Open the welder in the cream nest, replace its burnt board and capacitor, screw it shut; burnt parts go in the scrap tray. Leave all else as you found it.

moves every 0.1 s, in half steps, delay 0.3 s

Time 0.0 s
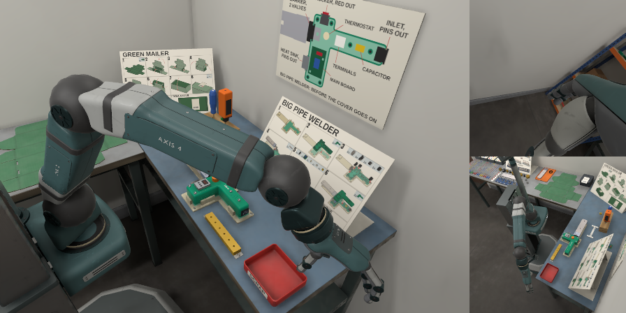C537 R544621323500600500592500462096t515488623i521606624m504606625e434557364

hold
R500498500
R500490500e500490500
R500480500e500478500
R500468500e500466500
R500460500e500460500
R500452500e500456500
R500444500e498456500
R500450500e498458500
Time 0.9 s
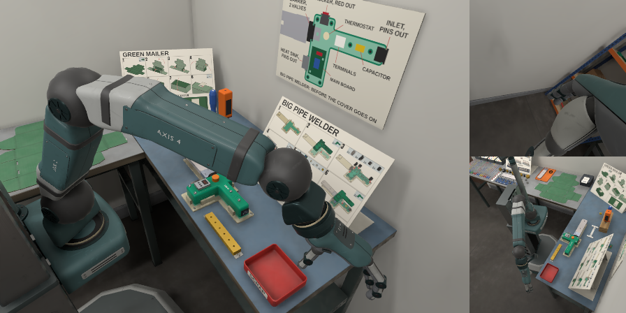C537 R544617323500600500592500462096t515488623i521606624m504606625e434553364

R500456500e500458500
R500458500e500458500
R500456500e500458500
R500458500e500458500
R500458500e500458500
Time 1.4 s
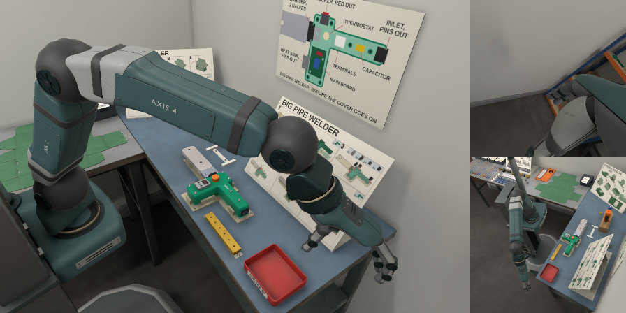C537 R544604323500600500592500462096t515488623i521606624m504606625e434542364

R500460500e500458500
R500458500e500458500
R500460500e500458500
R500460500e500458500
R500460500e500458500
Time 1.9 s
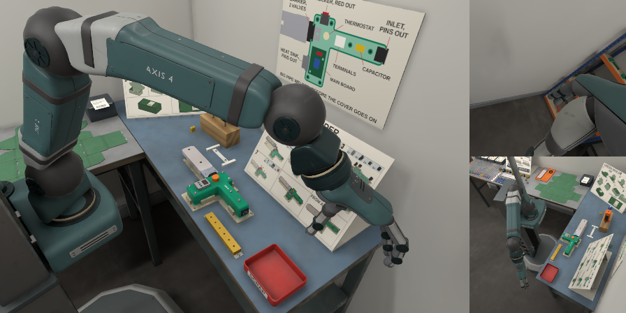C537 R544593323500600500592500462096t515488623i521606624m504606625e434531364

R500456500e500458500
R500456502e500458500
R500460502e500458500
R500460500e500458500
R500458500e500458500
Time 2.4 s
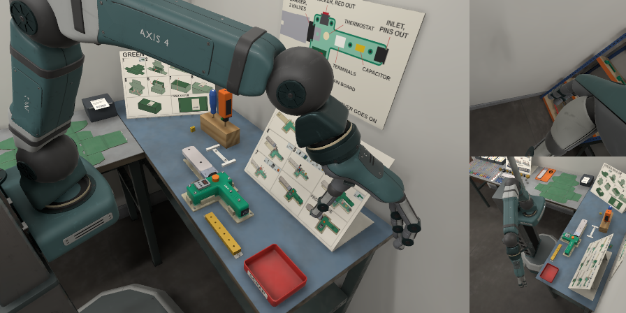C537 R544582323500600500592500462096t515488623i521606624m504606625e434520364

R500458500e500458500
R500458500e500458500
R500460500e500458500
R500468500e500458500
R500480500e502468500
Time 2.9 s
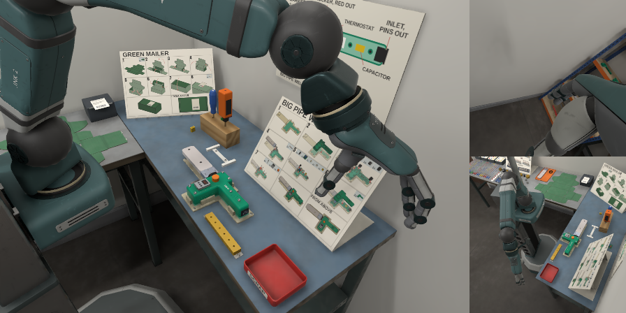C537 R544571323500600500592500462096t515488623i521606624m504606625e434509364

R500490500e500484500
hold
hold
hold
hold
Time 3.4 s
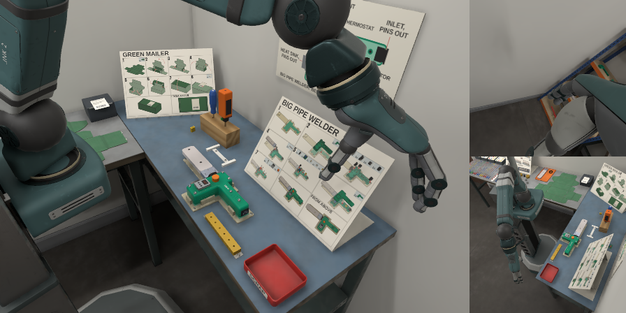C537 R544564323500600500592500462096t515488623i521606624m504606625e435500364

R484512526500496502500
R469528551500492502500
R457540573500488502500
R452548583500486504500
R452552587501484506500
R453552589501484506500
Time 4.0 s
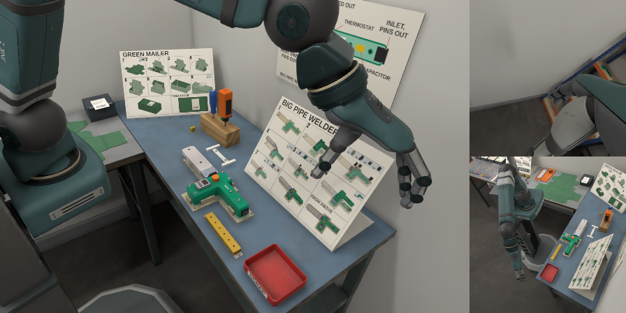C537 R540568330499600500594501465096t515488623i521606624m504606625e429497368

R451550589501484506500
R451550589501482506500
R451550591500482504500
R451552593500482504500
R451550593501480506500
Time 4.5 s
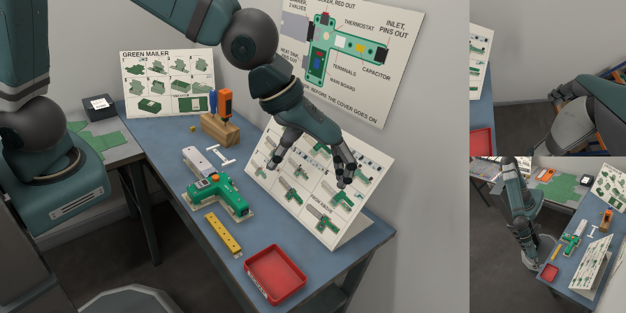C537 R528580350496600500597504477096t515488623i521606624m504606625e421494373

R451550591501480506500
R451552591501480506500
R451552593501478506500
R451550595501478506500
R449552596502478504500
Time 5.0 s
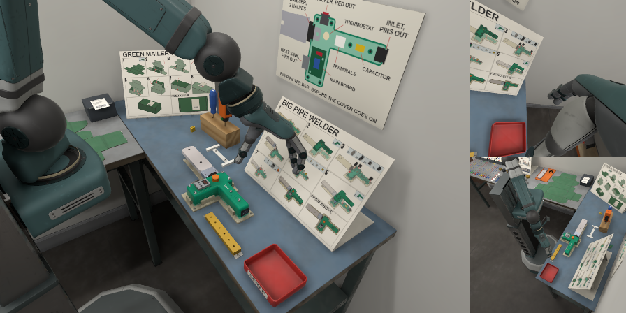C537 R514594373492600498600508495096t515488623i521606624m504606625e415492378

R449552594502476504500
R449552596501476506500
R449552596501476506500
R449552596500474504500
R449550596500474504500
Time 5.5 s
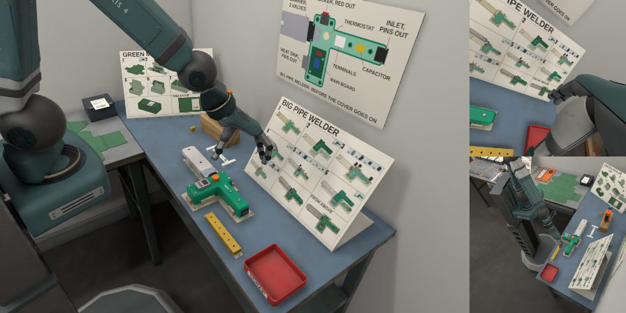C537 R499609398488599496598513518096t515488623i521606624m504606625e415492382

R451548593500476504500
R458542581500480504500
R466532562500484504500
R480518538
hold
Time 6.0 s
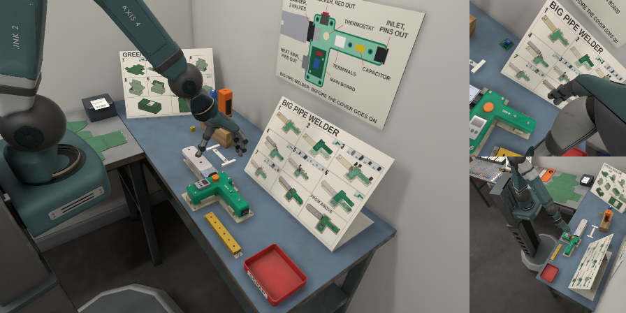C537 R488621418486599493591516538096t515488623i521606624m504606625e421494388

R497500506502500500500
hold
hold
hold
hold
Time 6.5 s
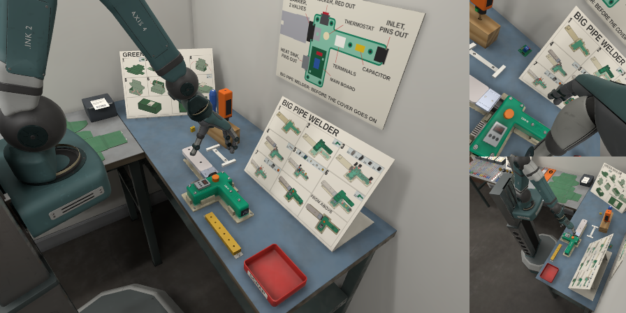C537 R483625426484598492588518544096t515488623i521606624m504606625e423495392

R503494528502494498500t500511501i500489501m500488500
R506490558502488498500
R506486584504482496500t500513501i500488500m500488500
R508484596504482496500t500504501i500499500m500499500
R506482602506482495500t500516501i500490501m500495500
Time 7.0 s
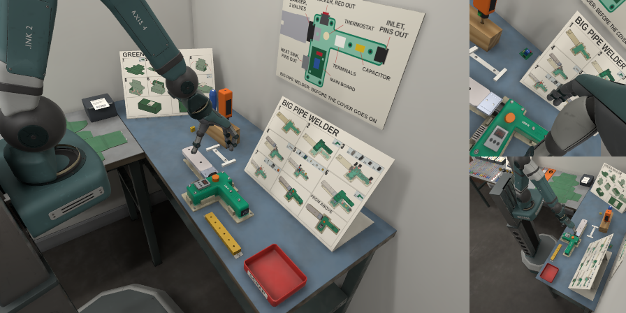C537 R484624432486599492586516548085t515496624i521596626m504597625e424496394

R505482606506482495500t500504500i500496500m500498500
R505484606505482493500t501515500i500489500m500494500
R505484606505482493500t500494499i500503499m500499500
R504482604507484493500
R504482604508486495500
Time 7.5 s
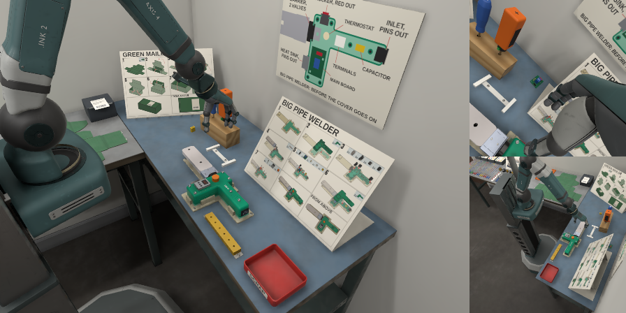C537 R486620455490599494578511561066t515509625i521587626m504591625e425498400

R504482604506486495500i500502500
R506482604505486493500t500499500
R506482604505486493500
R506482604507486493500
R504482602505488493500
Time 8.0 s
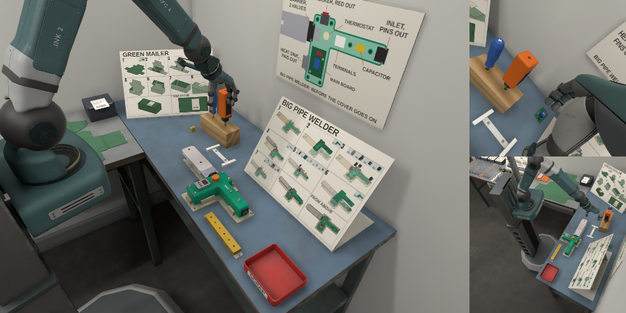C537 R488616481496600497569505572072t515503625i521590625m504590625e428502410

R504484596506488495500
R504486580506490495500
R504490560506494495500
R501494534
hold
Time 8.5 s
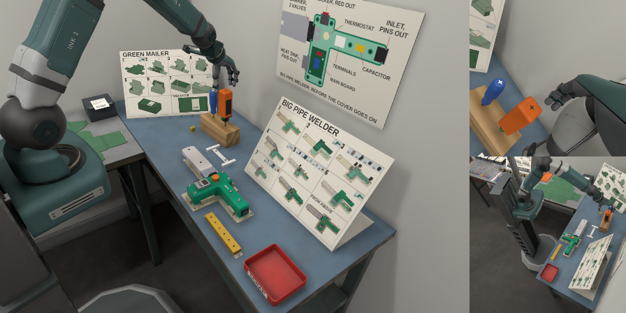C537 R490611507501600501560499580072t515503625i521590625m504590625e431509422

hold
R498500498500500500500
hold
R500504500
R500526500
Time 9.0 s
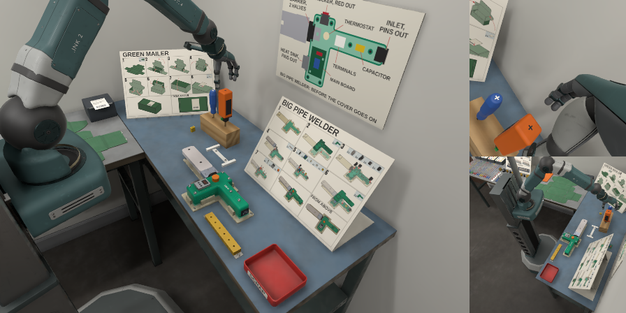C537 R490610513502600503559497581072t515503625i521590625m504590625e432512425

R500550498
R500566498
R500568500
R500564498
R498556498
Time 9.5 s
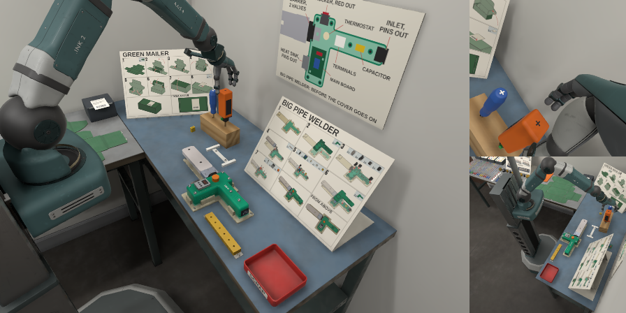C537 R490617513502600503559497581072t515503625i521590625m504590625e433514427

R500534498
hold
R500500500
hold
Rt500504500i500495500m500495500
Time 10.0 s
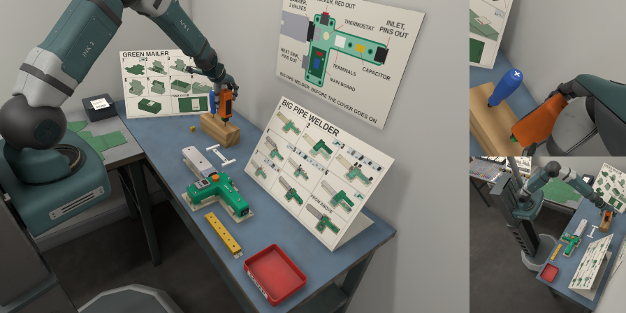C537 R490630513502600503559497581072t515503625i521590625m504590625e436521432

hold
Ri500495500m500495500
Rt500504500i500495500m500495500
Rt500504500i500495500m500495500
Ri500495500m500495500
Rt500504500i500495500m500495500
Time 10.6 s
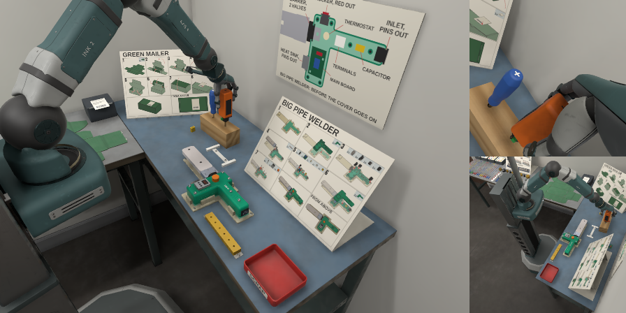C537 R490630513502600503559497581064t515507625i521586625m504586625e436521432

Rt500504500i500495500m500495500
Rt500504500i500495500m500495500
Rt500504500i500499500m500495500
Rt500504500i500501500m500495500
Rt500505500m500495500
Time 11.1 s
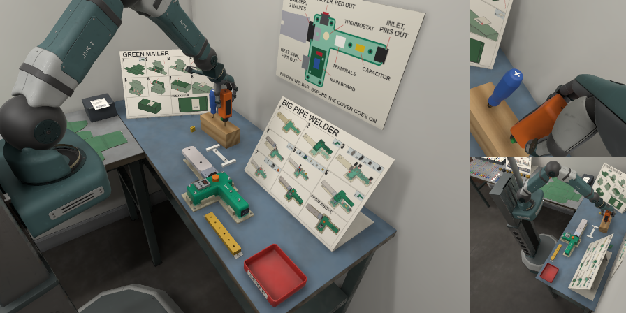C537 R490630513502600503559497581051t515512625i521578625m504578625e436521432

Rt500505500m500495500
Rt500505500m500499500
Rt500506499i500496500m500498499
Rt501519496i500487498m500493498
Rt502530491i499480496m500488496
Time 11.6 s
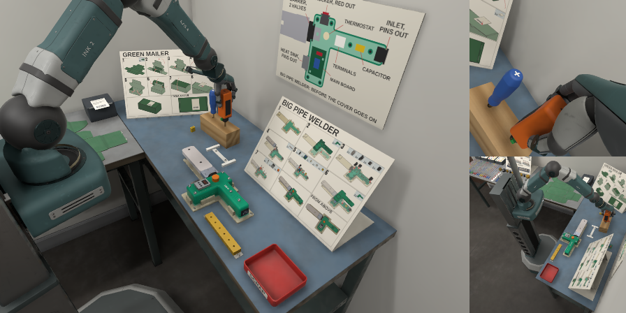C537 R490630513502600503559497581042t515518625i521578625m504571626e436521432

Rt503533489i499478494m500486495
Rt503534488i499477494m500485495
hold
Rm501485495
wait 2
R500478500
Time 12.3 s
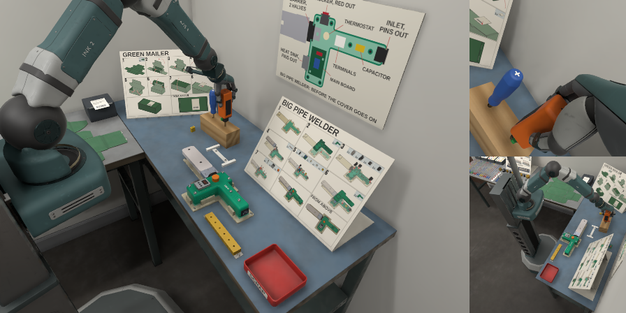C537 R490630513502600503559497581036t515521624i520575625m504571625e436521432

R500456500
R500440500
R500438498
R500438500
R500440500
R495444492
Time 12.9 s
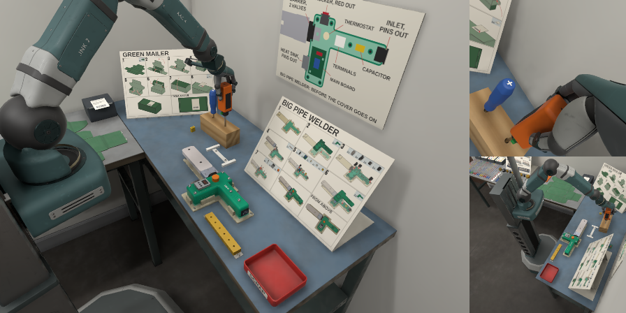C537 R490622513502600503559497581036t515521624i520574625m504571625e435517430

R488448481
R472460459
R458476440
R458486438
R467490451
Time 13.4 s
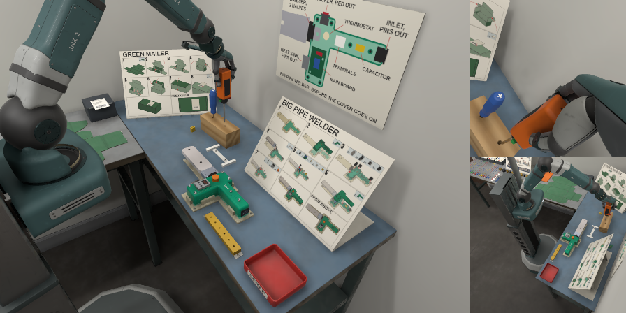C537 R488608510502600503559496581036t515521624i520574625m504571625e430510424

R481494472
hold
hold
hold
B498500503
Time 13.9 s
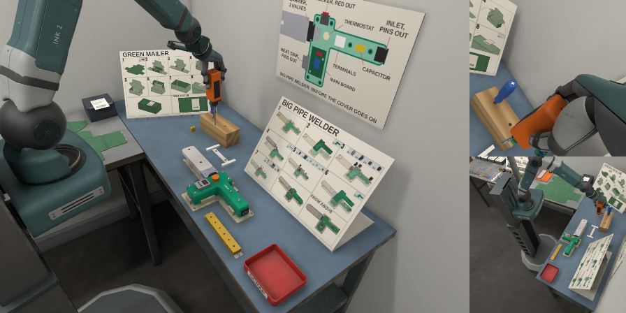C537 R480605498502600503559496581036t515521624i520574625m504571625e423502414

B492500513
B483500528
R496496498 B473499543
B465498555
R496496498 B460498564
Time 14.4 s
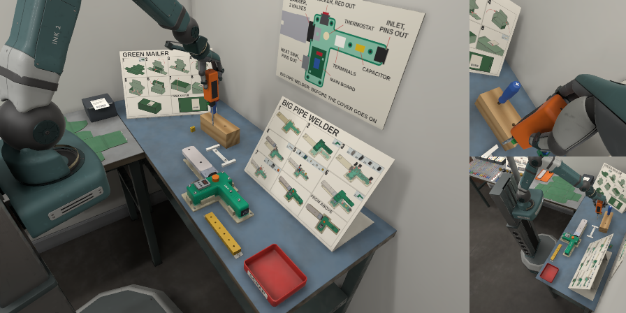C537 R476606499502600503557497582036t515521624i520574625m504571625e422502413

R498496498 B456497570
B452497576
B452497576
B454497573
B457497569
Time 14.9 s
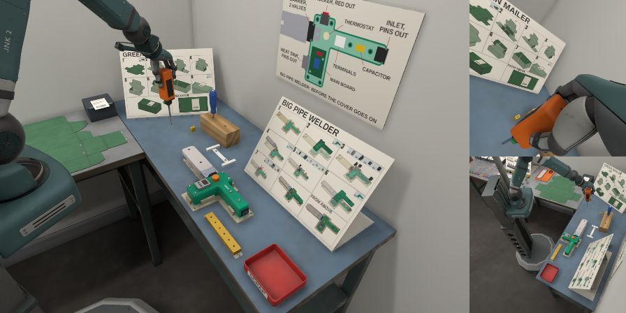C537 R432606500501600503537497593036t515521624i520574625m504571625e401502405

B462498560
B468498549
B476499536
R502500502 B485499522
hold
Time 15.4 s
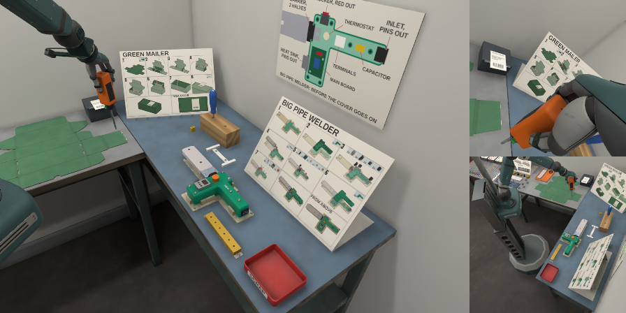C537 R385605488501600503513497599036t515521624i521574625m504571625e377502388

R504500504
hold
hold
hold
hold
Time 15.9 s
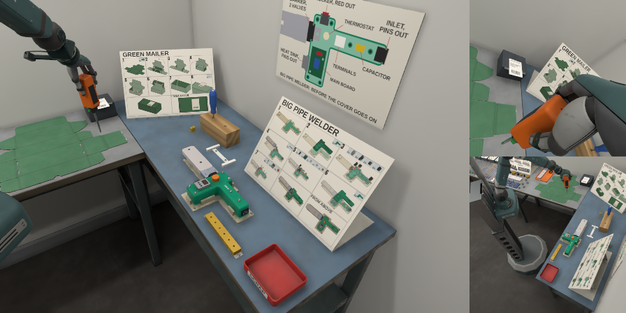C537 R376605485500600503508497600036t515521624i521574625m504571625e371502382

R500498500
hold
hold
hold
R522502478498506500500
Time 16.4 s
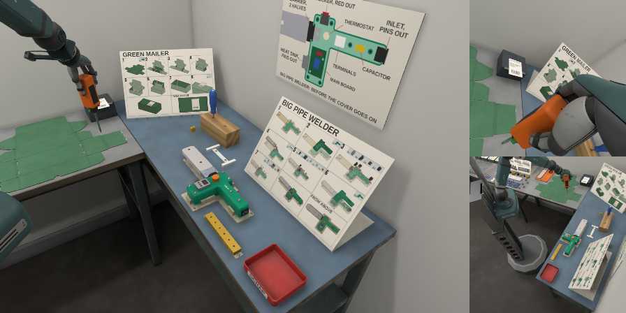C537 R375605484500600503508497600036t515521624i521574625m504571625e371502382

R546506455496512502500
R566506437496518502500
R577508428496520502500
R581510424494522503500
R583512421494524503500
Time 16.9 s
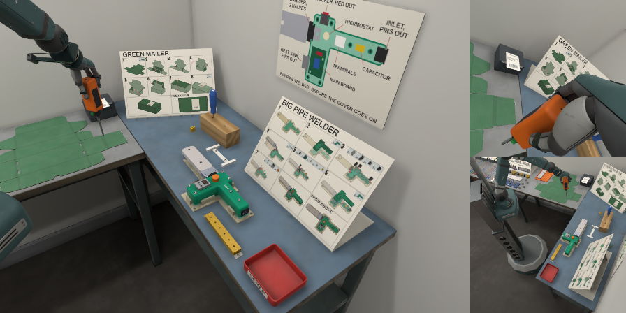C537 R381606478499600502513498599036t515521624i521574625m504571625e372501380

R585512423494524503500
R585512423494524503500
R585510423494524503500
R587510421494526503500
R587510421494526503500
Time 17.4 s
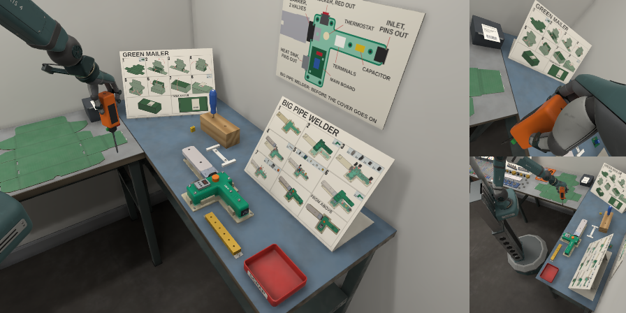C537 R404610457496600498536503593036t515521624i521574625m504571625e378496369

R587512421494526503500
R586512419494528503500
R586512419494528503500
R586512419494526503500
R586512419494526503500
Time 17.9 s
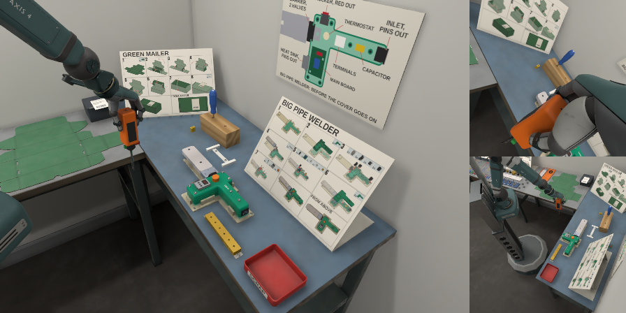C537 R422613439493600495555508583036t515521624i521574625m504571625e381495364

R588512417494526503500
R588510415494526503500
R586510417494526503500
R582510419494524503500
R569510431496520500500
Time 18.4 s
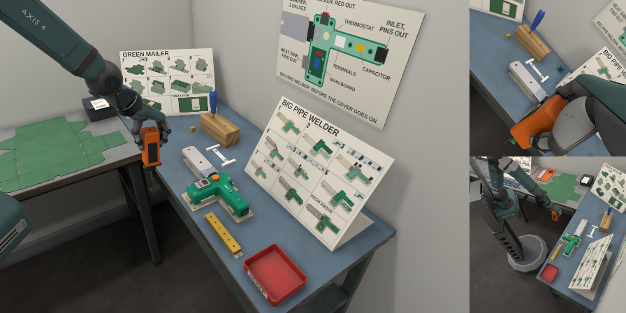C537 R443617419489599492573513567036t515521624i521574625m504571625e387495360

R555506444496514500500
R533502467
R515500484498502500500
hold
hold
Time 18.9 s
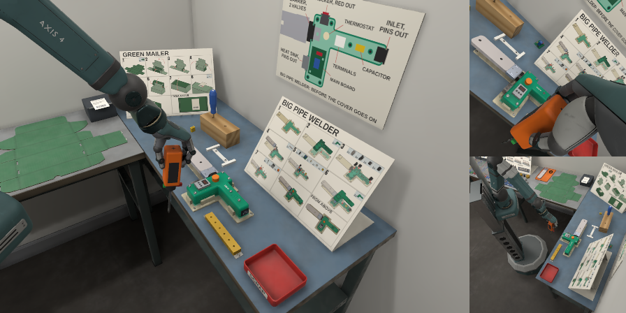C537 R460619403485599491583517553036t515521624i521574625m504571625e395497358

hold
hold
R500528502
R500560502502500498500
R500588504
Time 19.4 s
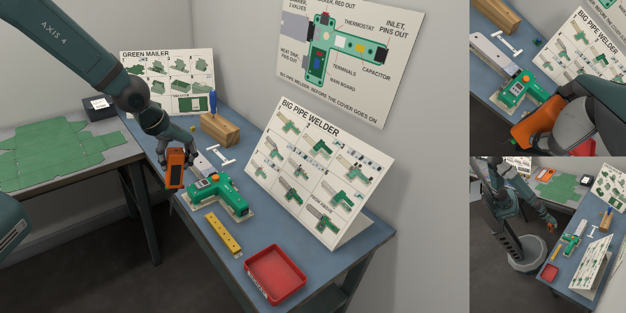C537 R460620402485598491583518552036t515521624i521574625m504571625e396497357

R498598504502502500500
R498602504502502500500
R498602504502500498500
R501590506502500498500
R503572506
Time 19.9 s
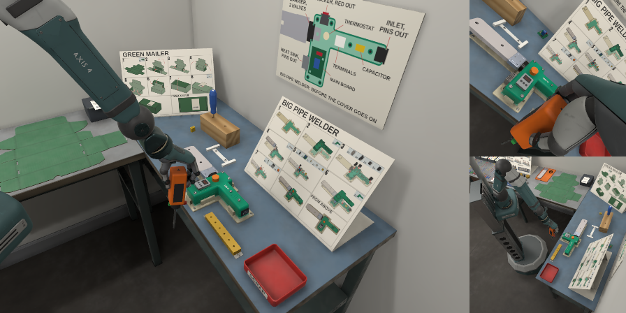C537 R460642403486599492584517552036t515521624i521574625m504571625e411507367

R511544509
R517518512
R520502514
R515498511
hold
